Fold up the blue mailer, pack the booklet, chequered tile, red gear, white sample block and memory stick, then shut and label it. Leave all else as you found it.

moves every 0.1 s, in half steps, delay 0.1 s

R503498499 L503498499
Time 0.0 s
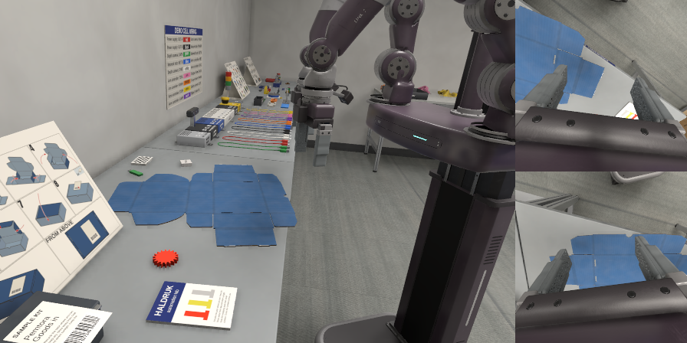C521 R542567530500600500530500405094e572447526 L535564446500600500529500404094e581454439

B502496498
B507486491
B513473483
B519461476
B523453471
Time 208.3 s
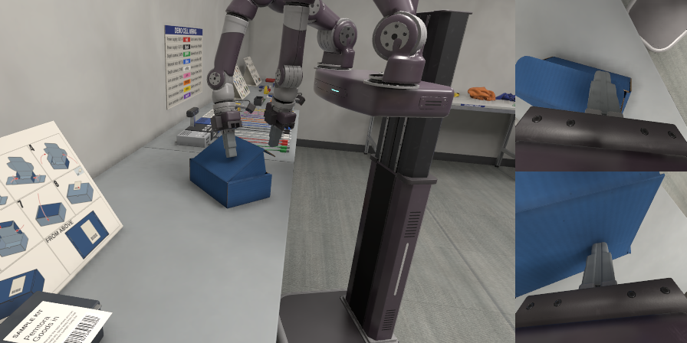C521 R487585503520594472555465424000e498467531 L518579520490596525557526422000e534455500

L492520494
L483542489500498500500
L480540486
L479530483
L477522482
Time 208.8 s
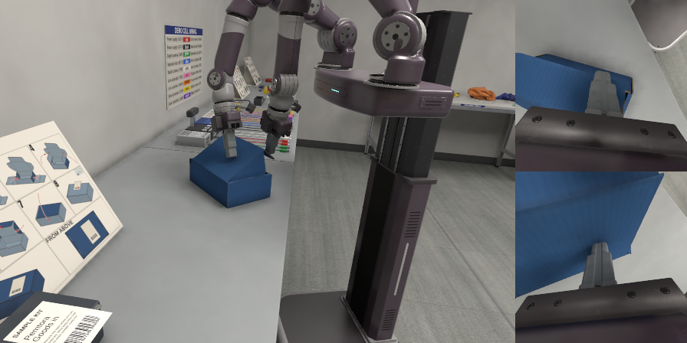C521 R487585503520594472555466424000e499467531 L516585518490596525558525423000e529462499

L476518481
L474514481
L475510479
R503500499 L482504487
hold
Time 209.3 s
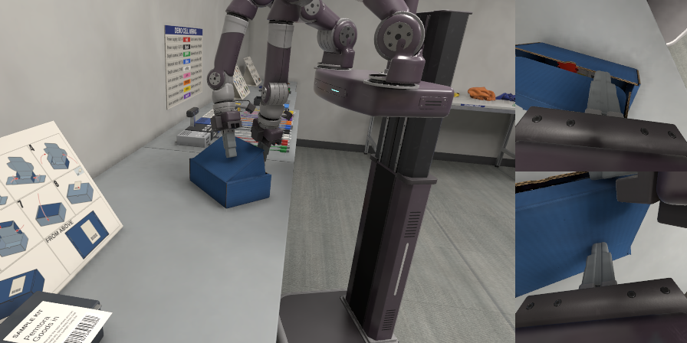C521 R486585503520594472555466424000e499467531 L509591513490596525558526423000e523467495

hold
hold
R510508503500502500500 L503504499500502500500
R513518506501504498500 L504508500500506500500
R514524507501504498500 L511506501
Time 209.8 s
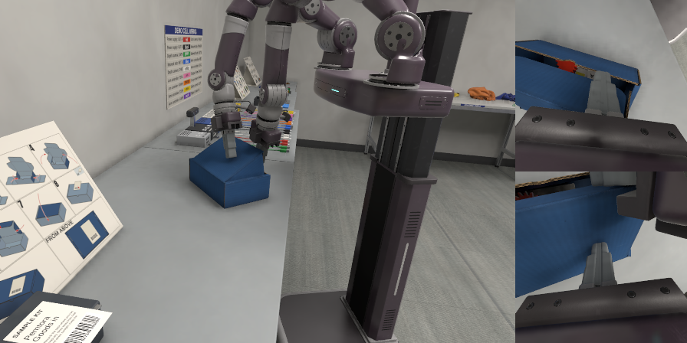C521 R487586503519594471555466423000e499467531 L508593512491596525557525422000e523467494

R516530508 L520500501e507498508
R514530507 L529488496496500498500e512486508
R511526505 L536480491495500497500e516476503
R507518503 L539480483495500497500e516478499
R507516503 L537482478
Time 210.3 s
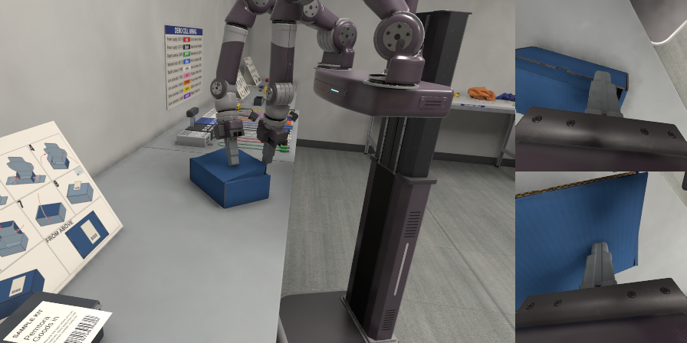C521 R488592505519594471553466423000e497472531 L514591512492597523556523421000e525466496

R505516503 L529486472498500499500
R504514500 L524490465
R504514500 L523490462
R504516500 L522492464
L513496477
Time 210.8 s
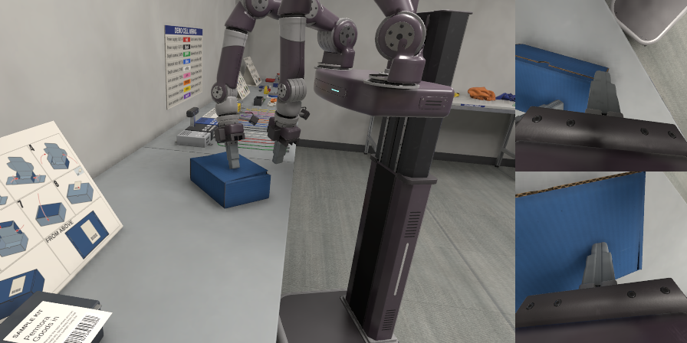C521 R489595505519594471553466423000e497475531 L522588504493597521556521420000e528462490

L506498492
hold
hold
R504492500 L485510475502500505500
R503470504 L473520451506502512500
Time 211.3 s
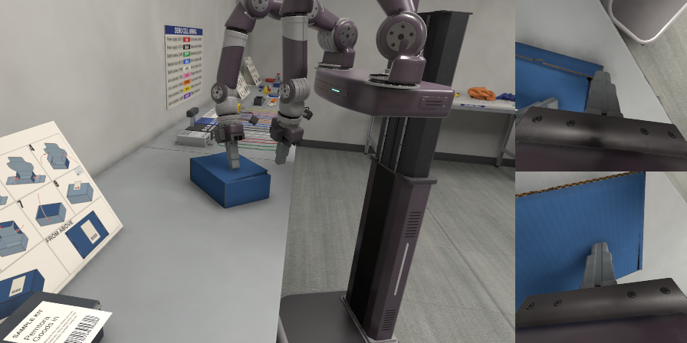C521 R489595505519594472553466423000e497475531 L523587500493597521556522420000e529461488

R492460516498500504500 L473520449506502514500
R485464540497500505500 L479518461504500515500
R476478568494500508500 L484516479503500512500
R465490590492502512500 L485514490502500510500
R461496599492502512500 L484514497502500510500
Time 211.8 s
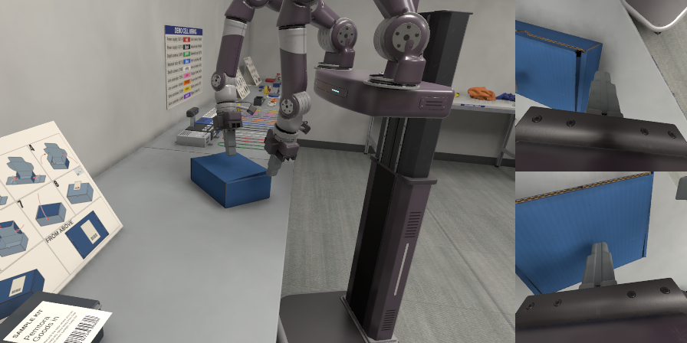C521 R486587514516594469554466423000e496467539 L517593490483595526553531421000e526468475

R461498599492500512500 L484514497502500510500
R460502596492500512500 L485516495501500512500
R460506592494500513500 L485522495501500512500e490530493
R464520583491500514500 L484528497501500512500
R469536569489500513500 L483534498501500512500
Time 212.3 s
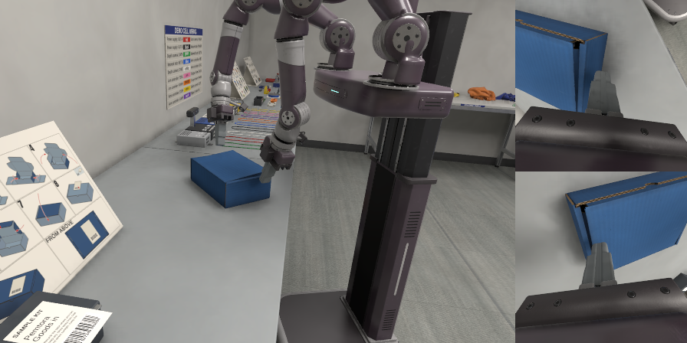C521 R473588542504592460558466426000e493469563 L512599489473592528549538422000e525475473

R485552540493500510500 L488534501499500511500
R500566509 L496532505497500507500
R508570493500500504500 L500530504497500507500
R510566489499502506500 L499528502497500507500
R508542493e489540499 L500516500
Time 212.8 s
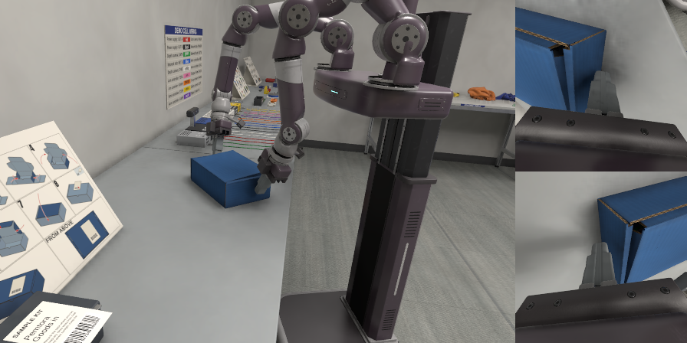C521 R470605549498589455561465428000e492485573 L509608490466590527545541421000e524486474

Re489512499
R502500496500500500500
hold
hold
hold
hold
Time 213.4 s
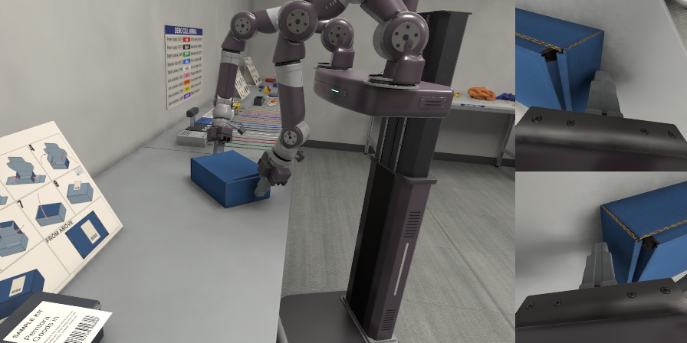C521 R471608548497589455560465428000e490490573 L509610490465590526545540420000e524488475

R503498499
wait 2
R502498496500500500526 L501498503500500500526
R501496494 L502498505
R500496491 L501498507
R510500485498498499500 L490496511501500503500
L490496511
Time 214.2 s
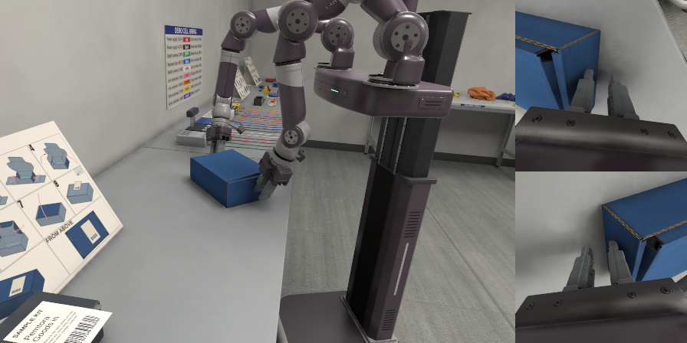C521 R470608548497590456561467428024e490490572 L510610490466591525546539420024e525488476

R512500488
hold
hold
R531486486504504487500 L496484500510506494500
R550474484511510477500 L502472492517512484500
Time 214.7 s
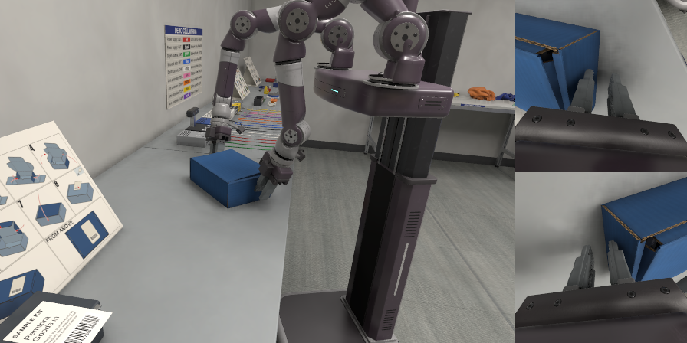C521 R469608548496590456561467428024e490489572 L510610490467591524547538420024e525488477

R558472481510516474500 L499470484519516480500
R561474479509518473500 L494472479519520480500
R561476479510520471500 L493474479517522479500
R560478478508520470500 L490474480517522479500
R557478479506518470500 L493476483515520478500
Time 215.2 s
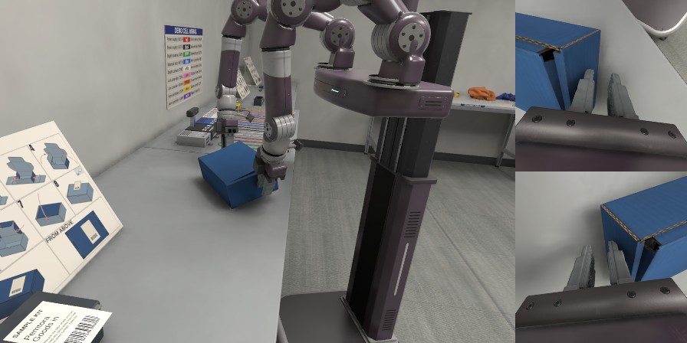C521 R482600546510594469539467414023e490478565 L512602483494591541542539418023e517481461

R557478479506516470500 L495478487515518478500
R554478480505516467500 L495480491514516476500
R552478481505516467500 L499480493513516473500
R546480482506516465500 L502480496513514473500
R544482483504514464500 L503482499511512472500
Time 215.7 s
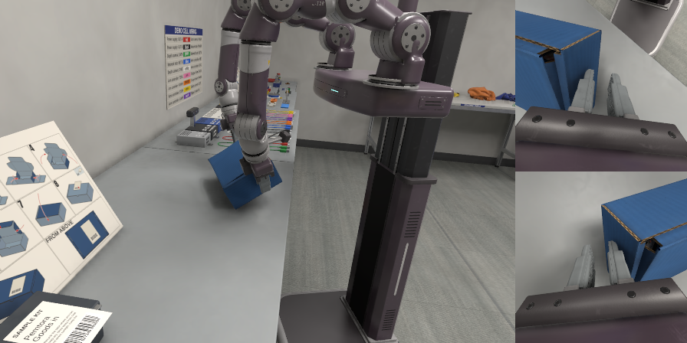C521 R492594545527593474519468407023e490473561 L511597478520585548538538416023e509479452

R538482485504512464500 L504482502510510469500
R536482486502510468500 L505482504510510471500
R524490487501506480500 L505490507509506482500
R514496489
R510498489497502496500
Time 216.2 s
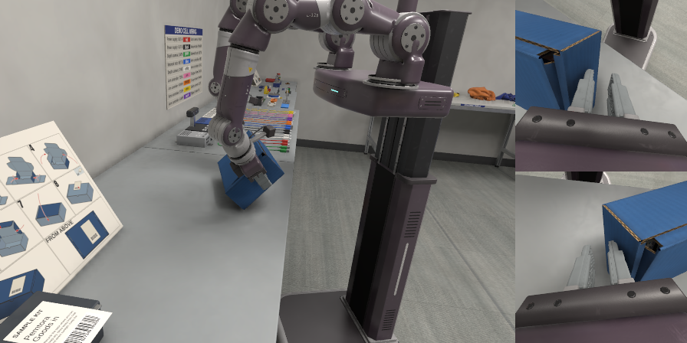C521 R499590544548585476502472404023e489474559 L512593475545574550539534415024e507484451

hold
hold
R505508485493508510500 L488504507500502513500
R505516480490514524500 L473512500498508528500
R508518479492514530500 L470514499498512532500
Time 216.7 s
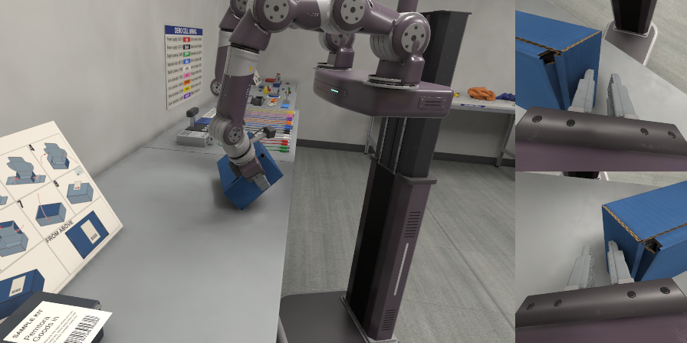C521 R499591543545586475502471404023e490474559 L511594475543576549537535414023e507484451

R507518477492514530500 L469514500499512533500
R506518474493516528500 L466516497502514532500
R507520472493518528500 L464518496502516532500
R508520470495518529500 L464520496502516532500
R507520468495518529500 L465520494503514530500
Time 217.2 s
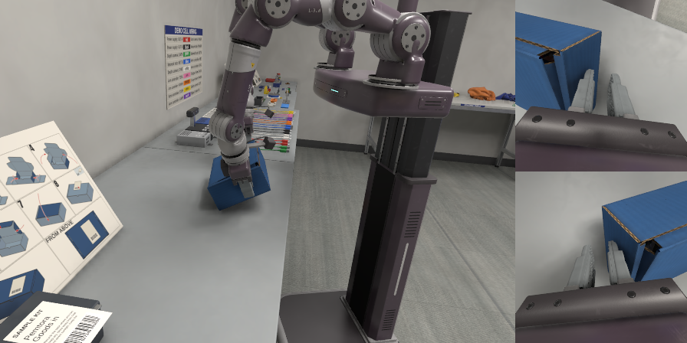C521 R499597539511594468497468405023e493473559 L500599470524588541510540409023e508482451

R502522468495516529500 L465520494503514530500
R498524468497512530500 L464522496505514531500
R491524469497512530500e532536467 L466524497506512529500e500516496
R488524470497512530500 L470524497507512528500
R487520476498508523500 L478522500507508523500
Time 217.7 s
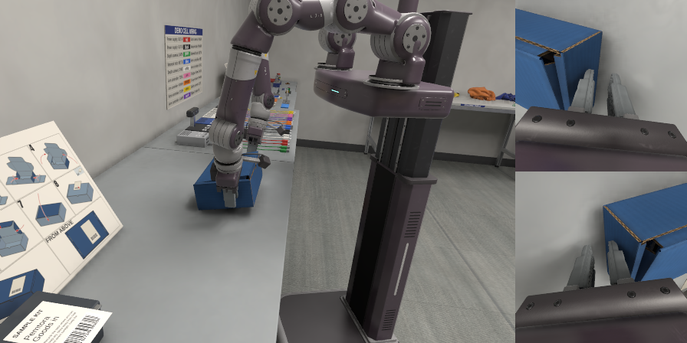C521 R499604534482593468492467406023e506480553 L489605465504592539488539409024e508485448

R487512480498502519500 L487518505505504518500
R488510483499500515500 L493514510505504513500
R487510485498502513500 L495510511506504512500
R491506487496500509500 L499508511
hold
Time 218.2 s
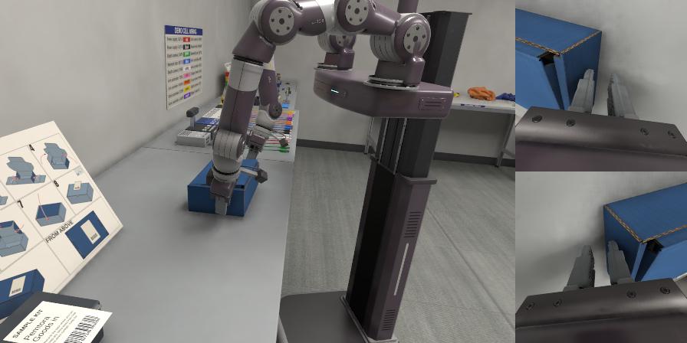C521 R497608532468590471493467406024e509487548 L484609463492591540478538410024e509490446

hold
hold
R494496495496500503476 L508500511505502498476
R495496497 L508500506
R501500503 L503500499
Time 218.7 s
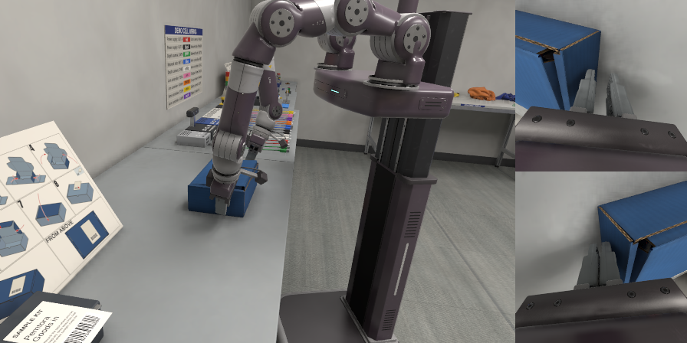C521 R496608531467589470494466406000e509488548 L484610464493591542478539411005e509491446

R504492506498500499500 L501492494
R502456505498500490500 L499462493495500497500
R503420499500502482500 L502432492489500495500
R502418479501502480500 L507428490489500495500
R501432452500500482500 L512440488487500494500
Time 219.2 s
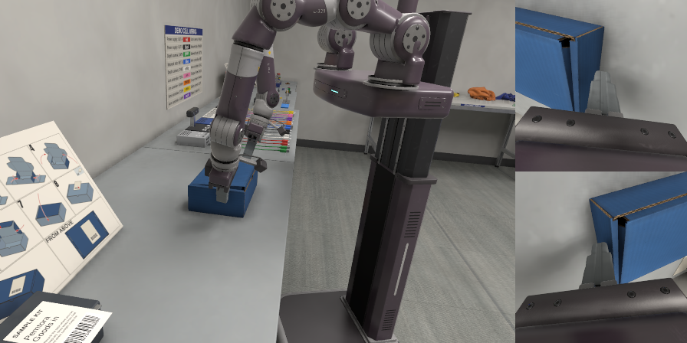C521 R496597531474592470490466406000e510478550 L484600462495592538479536409000e509483446

R498450426499500484500 L516454486487500494500
R497468410501500485500 L518466486489498495500
R494486402500500487500 L517472488488500497500
R491500404500500491500 L516476490490500497500
R495516424499500493500 L513482495493500497500
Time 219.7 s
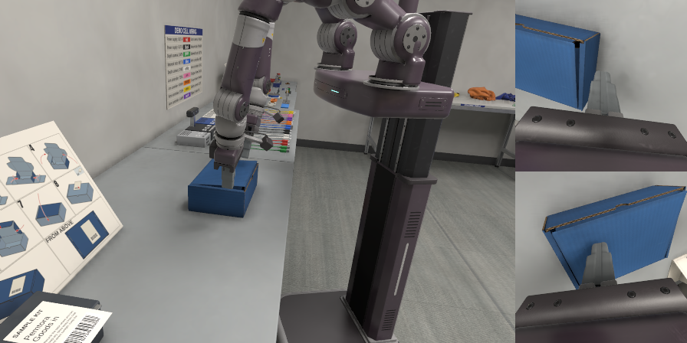C521 R495588509486595470485469406000e512465534 L488590458498596528481527406000e512469448

R497526447498500495500 L510488498495500497500
R498526472 L506494501
R501524494
R502520501
R504518502
